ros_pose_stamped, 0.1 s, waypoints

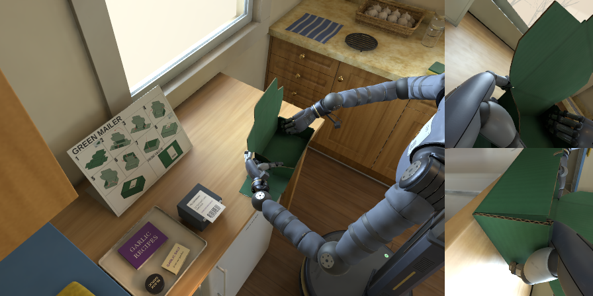R 570 -103 917, 73 -3 -69, 0 100 -3, 9, tips 15 37 125, 21 60 125, 4 61 125, -12 62 122, -27 62 109. L 563 107 952, 0 -100 -7, -100 0 1, 96, tips 9 30 114, 22 -108 124, 4 -102 126, -10 -40 66, -23 -39 59. Base. Camera 210 882 1957, 38 -53 -76, -81 -58 0
right_pose: {position: {x: 0.5699, y: -0.1035, z: 0.9170}, orientation: {x: -0.006, y: 0.919, z: -0.017, w: 0.395}}
right_gripper: {position: 0.0085}
right_thumb: {thumb_x: 0.0146, thumb_y: 0.0366, thumb_z: 0.1245}
right_index: {index_x: 0.0208, index_y: 0.0599, index_z: 0.1248}
right_middle: {middle_x: 0.0041, middle_y: 0.0605, middle_z: 0.1249}
right_ring: {ring_x: -0.0124, ring_y: 0.0619, ring_z: 0.1220}
right_little: {little_x: -0.0269, little_y: 0.0623, little_z: 0.1092}
left_pose: {position: {x: 0.5628, y: 0.1066, z: 0.9522}, orientation: {x: 0.521, y: -0.515, z: 0.478, w: 0.484}}
left_gripper: {position: 0.0960}
left_thumb: {thumb_x: 0.0093, thumb_y: 0.0302, thumb_z: 0.1136}
left_index: {index_x: 0.0217, index_y: -0.1075, index_z: 0.1236}
left_middle: {middle_x: 0.0037, middle_y: -0.1022, middle_z: 0.1257}
left_ring: {ring_x: -0.0099, ring_y: -0.0401, ring_z: 0.0660}
left_little: {little_x: -0.0226, little_y: -0.0387, little_z: 0.0595}
base: {forward: 0.0000, left: 0.0000, turn_left: 0.000}

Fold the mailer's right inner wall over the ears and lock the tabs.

right_pose: {position: {x: 0.5709, y: -0.1045, z: 0.9156}, orientation: {x: -0.007, y: 0.917, z: -0.018, w: 0.399}}
right_gripper: {position: 0.0055}
right_thumb: {thumb_x: 0.0144, thumb_y: 0.0382, thumb_z: 0.1243}
right_index: {index_x: 0.0208, index_y: 0.0588, index_z: 0.1246}
right_middle: {middle_x: 0.0041, middle_y: 0.0574, middle_z: 0.1238}
right_ring: {ring_x: -0.0124, ring_y: 0.0618, ring_z: 0.1220}
right_little: {little_x: -0.0270, little_y: 0.0623, little_z: 0.1092}
left_pose: {position: {x: 0.5631, y: 0.1066, z: 0.9515}, orientation: {x: 0.522, y: -0.513, z: 0.480, w: 0.484}}
left_thumb: {thumb_x: 0.0089, thumb_y: 0.0295, thumb_z: 0.1138}
left_index: {index_x: 0.0218, index_y: -0.1089, index_z: 0.1229}
left_middle: {middle_x: 0.0036, middle_y: -0.1021, middle_z: 0.1257}
left_ring: {ring_x: -0.0104, ring_y: -0.0397, ring_z: 0.0673}
left_little: {little_x: -0.0224, little_y: -0.0388, little_z: 0.0600}
